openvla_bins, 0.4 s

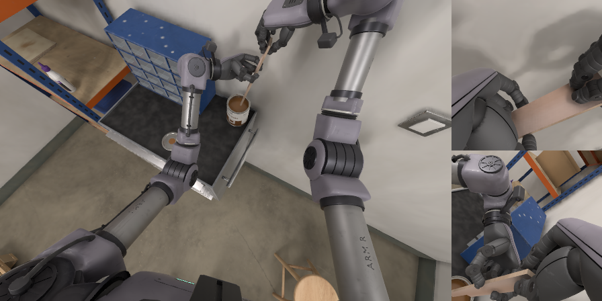R 113 -280 438, -7 9 99, -91 -41 -2, 2, tips 15 38 125, 21 53 126, 5 56 125, -11 48 122, -29 50 110. L 113 -248 516, 90 43 2, -36 78 -51, 11, tips 15 -27 109, 22 -60 109, 5 -46 63, -12 -43 56, -28 -40 51. Base. Camera 1669, 0 -36 -93

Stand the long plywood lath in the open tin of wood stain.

126 126 167 124 133 124 0 128 128 128 128 128 128 128 128 128 128 128 128 128 128 128 128 127 167 125 132 125 0 128 128 128 128 128 128 128 128 128 128 128 128 128 128 128 128 128 128
